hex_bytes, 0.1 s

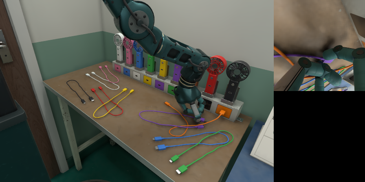R 240 441 536, 39 90 -20, 80 -43 -42, 25, tips 0 29 104, 14 8 136, -14 8 136. Base. Camera 439, 1 50 86, 100 -1 0

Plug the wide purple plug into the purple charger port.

800800800800800800F2780080180C7C07DA75A8407E6766800800800
